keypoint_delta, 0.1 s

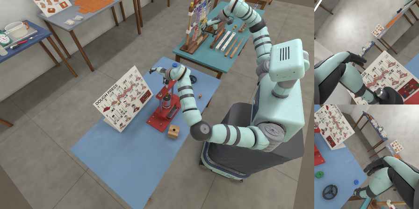R 305 557 898, 0 100 0, -94 0 35, 46, tips 12 10 105, 18 68 105, 3 69 105. L -27 650 630, -33 91 24, 75 40 -53, 81, tips 9 13 102, 18 -89 104, 3 -89 105. Base. Camera 1019, -4 83 55, 100 5 0

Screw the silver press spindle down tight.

R501500501504501499495500502t500500500i500500500m500500501 L508502519498501500499500500t503495502i500500501m500500500 B500500500
